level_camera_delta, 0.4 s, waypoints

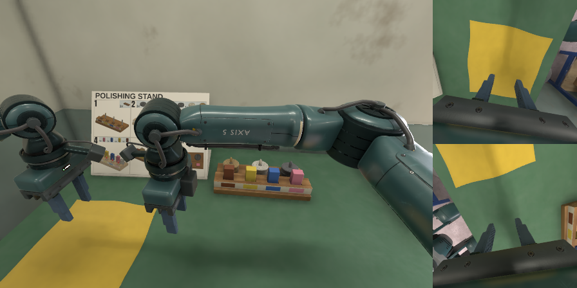R -80 334 266, 1 100 1, 17 -1 98, 44. L -305 338 296, 0 100 -1, -16 -1 -99, 44. Base. Head -6 31. Camera 472, 0 52 85, 100 0 0

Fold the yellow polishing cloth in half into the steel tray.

R501500501500500501500 L500500501501500500500 B493520556 E500500
